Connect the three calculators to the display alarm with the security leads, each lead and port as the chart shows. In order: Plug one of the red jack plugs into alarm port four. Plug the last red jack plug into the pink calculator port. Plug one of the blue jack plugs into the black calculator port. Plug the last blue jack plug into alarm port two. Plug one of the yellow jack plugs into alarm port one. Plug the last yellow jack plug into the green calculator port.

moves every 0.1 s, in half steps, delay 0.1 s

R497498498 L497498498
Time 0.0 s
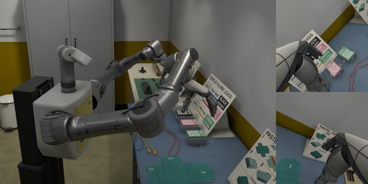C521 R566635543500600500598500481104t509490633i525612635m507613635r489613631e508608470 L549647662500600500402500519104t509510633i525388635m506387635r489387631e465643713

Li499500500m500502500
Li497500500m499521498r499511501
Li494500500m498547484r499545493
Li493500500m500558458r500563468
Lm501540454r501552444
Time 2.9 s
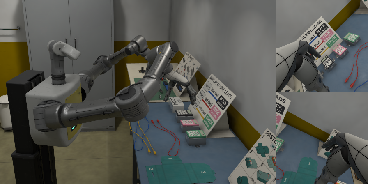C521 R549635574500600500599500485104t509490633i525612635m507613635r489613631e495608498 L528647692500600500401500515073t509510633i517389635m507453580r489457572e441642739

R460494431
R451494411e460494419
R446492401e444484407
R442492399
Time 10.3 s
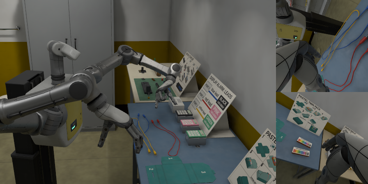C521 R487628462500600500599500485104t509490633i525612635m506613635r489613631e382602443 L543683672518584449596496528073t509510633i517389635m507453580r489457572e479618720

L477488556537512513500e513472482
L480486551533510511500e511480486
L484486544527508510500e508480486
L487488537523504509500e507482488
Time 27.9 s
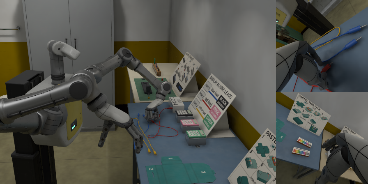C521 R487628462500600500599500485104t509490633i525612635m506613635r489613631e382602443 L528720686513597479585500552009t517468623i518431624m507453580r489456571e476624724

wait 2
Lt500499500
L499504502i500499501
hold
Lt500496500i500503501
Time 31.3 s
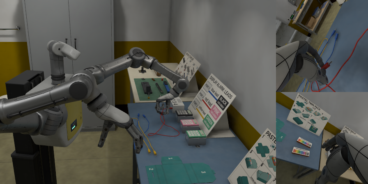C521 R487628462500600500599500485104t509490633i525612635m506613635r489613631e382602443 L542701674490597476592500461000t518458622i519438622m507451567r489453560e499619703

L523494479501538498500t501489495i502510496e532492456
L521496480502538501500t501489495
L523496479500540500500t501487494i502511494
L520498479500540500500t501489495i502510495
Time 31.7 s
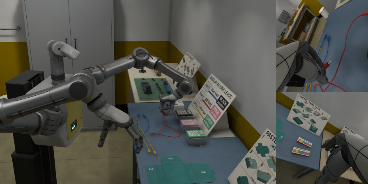C521 R487628462500600500599500485104t509490633i525612635m506613635r489613631e382602443 L546701670483597480577500437000t518458622i519438623m507451567r489453560e504618695

L520498479501540498500t501486494i503513494
L520500479501538498500t501487495i502511495
L520504479501538498500t501487494
L519506481500538500500t501489495i501510495
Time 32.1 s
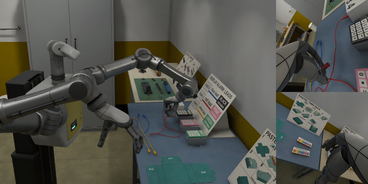C521 R487628462500600500599500485104t509490633i525612635m506613635r489613631e382602443 L551701665479597486557500418000t518458622i519438623m507451567r489453560e508617688

L519508481500540500500t501487494i502511494
L516512482500540500500t501489495i502510495
L515518483501538498500t501487494i502511494
L512528484501538498500t501485493i502514493
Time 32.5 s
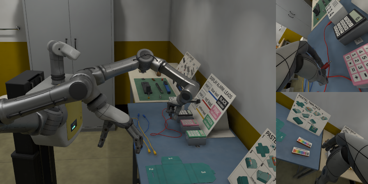C521 R487628462500600500599500485104t509490633i525612635m506613635r489613631e382602443 L555704662475597492531500405000t518459622i520438623m507451567r489453560e511617683

L508540486499536497500t501487495i502511495
L502548492498528499500t501484493i502513493
L498546496500518500500t501482491i503516491e509518485
L497534501t502479490i504518490e508514486
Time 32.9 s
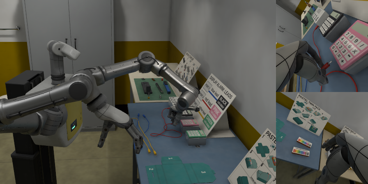C521 R487628462500600500599500485104t509490633i525612635m506613635r489613631e382602443 L556713660474597497511500401000t518458622i520438623m507451567r489453560e513620680

Lt501485493i502513493
L497502501t501489495i500510495
Lt501489495i502510496
Lt501489495
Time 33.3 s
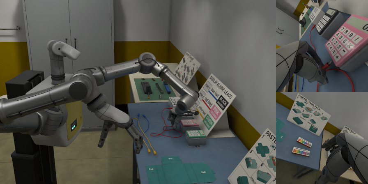C521 R487628462500600500599500485104t509490633i525612635m506613635r489613631e382601443 L556715659474597498510500401000t518459622i519438623m507451567r489453560e513621679

Lt501488495
Lt501488495
Lt501488495
Lt501488495
L501498503500500496500t501488495
L510496504499496490500t501488495
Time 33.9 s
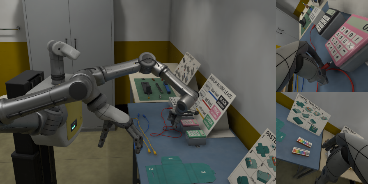C521 R487628462500600500599500485104t509490633i525612635m506613635r489613631e382601443 L556715659474597498510500401000t518459622i519438623m507451567r489453560e513621679

L515496502500496488500t501488495
L513498501t501488495r500501500
L511500502t501488495
L512500503t501488495
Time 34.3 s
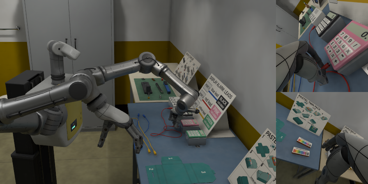C521 R487628462500600500599500485104t509490633i525612635m506613635r489613631e382601443 L559715660480598498512500401000t518459622i519438623m507451567r489453560e513620679

L510498504t501488495
Lt501488495
L501498503t501487494i502511494
Lt501484493i502514493
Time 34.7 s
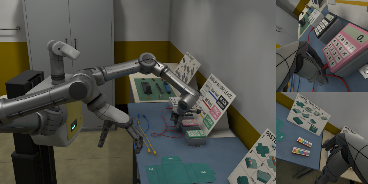C521 R487628462500600500599500485104t509490633i525612635m506613635r489613631e382601443 L560715660480598498512500401000t518459622i519438623m507451567r489454560e513621679

Lt502482491i503516491
L503498502t502478489i504519489
L508498502t503475487i505522487
L512498503t503474486i504523485
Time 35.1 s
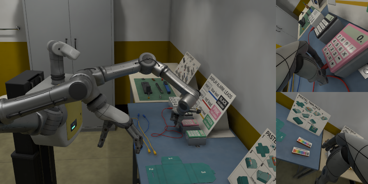C521 R487628462500600500599500485104t509490633i525612635m506613635r489613631e382601443 L561715660480598498512500401000t518458622i520438623m507451567r489454560e513621678

L514498504t503474486
L516498505t503474486
L517498503t503475486
L517498503t503474486
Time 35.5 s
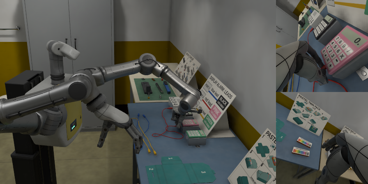C521 R487628462500600500599500485104t509490633i525612635m506613635r489613631e382602443 L562715660480598498512500401000t518458622i519438623m507451567r489454560e514622677

L515500502t503475486
L510498504t503474486
L505498503t503475486
L502498504t503475486
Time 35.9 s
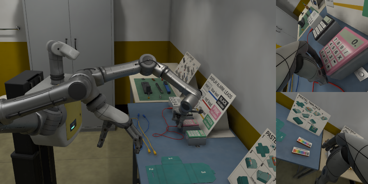C521 R487628461500600500599500485104t509490633i525612635m506613635r489613631e382602443 L563715660480598498512500401000t518458622i519438623m507451567r489454560e514623677

Lt503475486
Lt503475486
Lt503475486
Lt503475486
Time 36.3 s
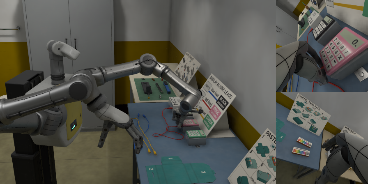C521 R487628462500600500599500485104t509490633i525612635m506613635r489613631e382602443 L563715660480598498512500401000t518458622i519438623m507451567r489454560e514622677

L502498504t501485494i502514493
L501498503t500499500i500502500
L499498502t500501500i500499500
hold
L494498501t500501499i500499499
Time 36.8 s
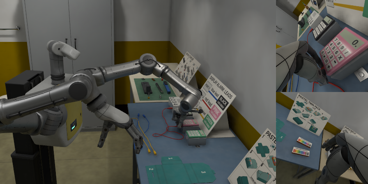C521 R487628462500600500599500485104t509490633i525612635m506613635r489613631e382601443 L563715660480598498512500401000t518460623i519437624m507451567r489454560e514622677

L487498502i500499500
L481498500t499504500i500496500
L478498501t499507500i500494500m500501505r500502505
L481498500m500501506
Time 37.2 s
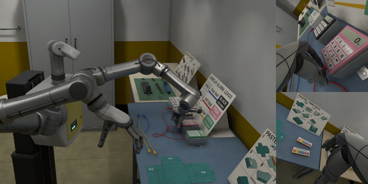C521 R487628462500600500599500485104t509490633i525612635m506613635r489613631e382601444 L561715660480598498512500401004t518463622i519434623m507451567r489454560e513621679

Li499499501m500500506r500501506
Lm499500506r500501506
Lm499501506r500501506
hold
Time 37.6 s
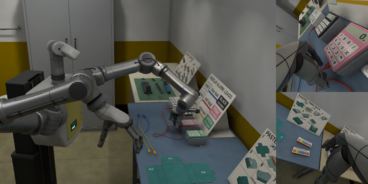C521 R487628462500600500599500485104t509490633i525612635m506613635r489613631e382601443 L559715660480598498512500401010t517467622i518431624m507452575r489456567e513621679

Lm500501503
Lm500500502r500500501
L496500502
hold
L498500503
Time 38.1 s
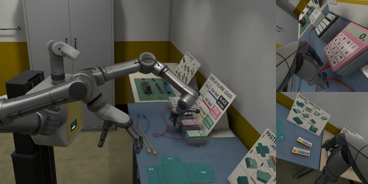C521 R487628462500600500599500485104t509490633i525612635m506613635r489613631e382601443 L559715660480598498512500401009t517468622i518431624m507453580r489457571e513621679

hold
hold
L501478503500496500500
L501456506500492500500
L496438514500482500500
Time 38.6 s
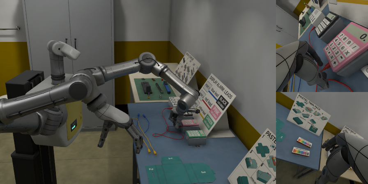C521 R487628462500600500599500485104t509490633i525612635m506613635r489613631e382601443 L560712660480598497514500401009t517468622i518431624m507453580r489457571e512619680

L488432523500472500500
L481436531499466502500
L474446535499462502500
L469454539499460502500
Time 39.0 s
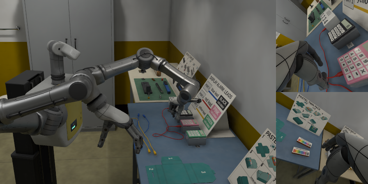C521 R487628462500600500599500485104t509490633i525612635m506613635r489613631e382601444 L558701664481598494530500405009t517468622i518431624m507453580r489457571e509615684

L465460542499462502500
L460466541499462502500
L460472541501462503500e474490535
L459476543501462503500e474494535
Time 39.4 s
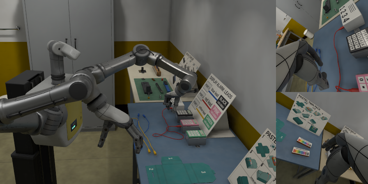C521 R487628462500600500599500485104t509490633i525612635m506613635r489613631e382602443 L550691673484598488558499419009t517468622i518431624m507453580r489457571e502611695

L459480543499462502500e469494539
L457484544499462502500
L457488544499462502500
L456492546498460503500
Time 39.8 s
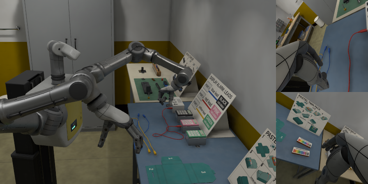C521 R487628462500600500599500485104t509490633i525612635m506613635r489613631e382602443 L542688681487598484578500438009t517468622i518431624m507453580r489457571e494609704

L455494543496462502500
L455498543497462501500
L455502543499462502500
L456506541499462502500
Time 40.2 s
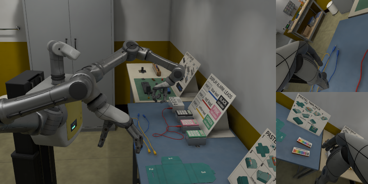C521 R487628462500600500599500485104t509490633i525612635m506613635r489613631e382602443 L534687689491597479591499459009t517468622i518431624m507453580r489457571e487610712

L456510541499462502500
L457514539499462502500
L458518538498462499500
L459522536498462499500
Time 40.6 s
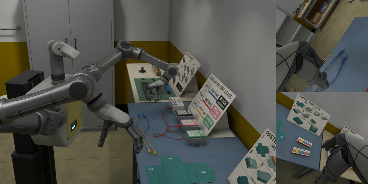C521 R487628462500600500599500485104t509490633i525612635m506613635r489613631e382602443 L525690698497597477599500489009t517468622i518431624m507453580r489457571e474612722

L460526534498462499500
L462534531497462501500
L464542527497462501500
L471554520498464499500
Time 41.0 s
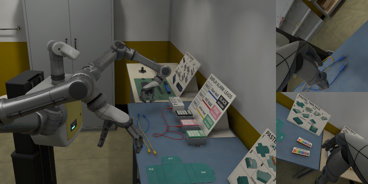C521 R487628462500600500599500485104t509490633i525612635m506613635r489613631e382602443 L517696705504597476599500516009t517468622i518431624m507453580r489457571e464615728

L478562512500468500500e488512509
L486558503500478500500e502508501
L496544495498488499500
L499524494
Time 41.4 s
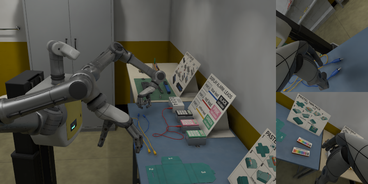C521 R487628462500600500599500485104t509490633i525612635m506613635r489613631e382602443 L514707707508597477594501535009t517468622i518431624m507453580r489457571e463617729

hold
L496498500501500498500
hold
L498498499
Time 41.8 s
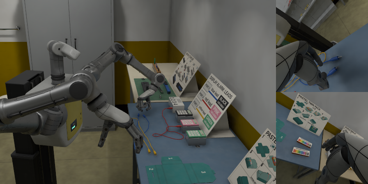C521 R487628462500600500599500485104t509490633i525612635m506613635r489613631e382602443 L514711706509597477593500537009t517468622i518431624m507453580r489457571e464617729

hold
hold
L498498499
L499498497
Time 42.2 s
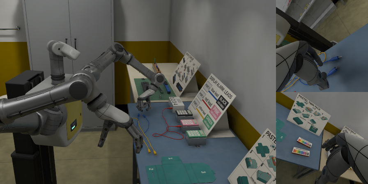C521 R487628462500600500599500485104t509490633i525612635m506613635r489613631e382602443 L514711706509597477593500537009t517468622i518431624m507453580r489457571e464617729

hold
hold
hold
L498516499
L499534497e515520498
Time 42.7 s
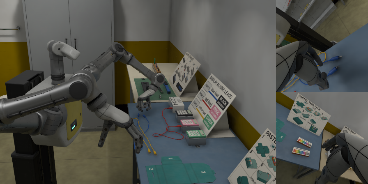C521 R487628462500600500599500485104t509490633i525612635m506613635r489613631e382602443 L514711706509597477593500537009t517468622i518431624m507453580r489457571e464617729

L500540496500502500500e518524497
L499536497
L499530497
L497522498
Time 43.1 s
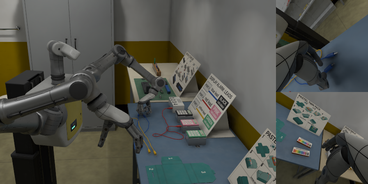C521 R487628462500600500599500485104t509490633i525612635m506613635r489613631e382602443 L515718705509597477593500536009t517468622i518431624m507453580r489457571e467621728

L497510498
hold
hold
hold
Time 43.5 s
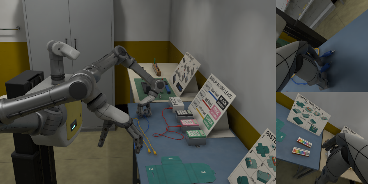C521 R487628462500600500599500485104t509490633i525612635m506613635r489613631e382602443 L514721705509597477593500536009t517468622i518432623m507453580r489457571e468622728

Lt500499500i500501500
L500502500500500500500t501495500i501505500
hold
Lt501495500
Lt501496500i500504501
Lt501496500i500504501
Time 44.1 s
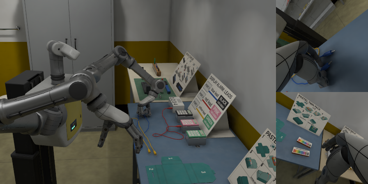C521 R487628462500600500599500485104t509490633i525612635m506613635r489613631e382602443 L514721705508597477593500536002t518462622i519436623m507453580r489457571e468623728

Lt500501500i500501501
Lt501491497i502508496m500500499r500500499
Lt502481491i503517489m500500497r500500497
Lt503473487i505524484m500500496
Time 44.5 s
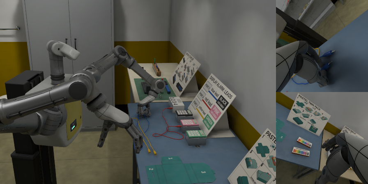C521 R487628462500600500599500485104t509490633i525612635m506613635r489613631e382602443 L515721705509597477593500536000t518460622i520438623m507453579r489457571e468623728

Lt503475488r500500497
Lt503476489i500522487m500500497r500500497
L497496501t503475488m500500497r500500497
L498480499500502500500t503475488i505522487m500500497r500500497
